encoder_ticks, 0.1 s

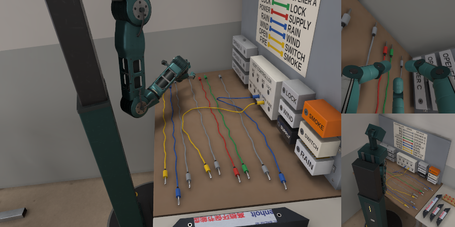R joints -24 -17 131 45 -84 24, 360 260 116, 68 65 -34, 71 -47 53, 27, tips 0 -22 152, 19 11 153, -19 11 152. Torso joints 677. Base. Camera -55 -872 605, 21 83 -52, 94 -31 -11
1774,1860,3540,2558,1091,2316,27,0,-22,152,19,11,153,-19,11,152,677,0,0,2048

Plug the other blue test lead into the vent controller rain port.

1728,1857,3532,2576,1035,2285,27,0,-22,151,19,11,153,-18,11,152,677,0,0,2048
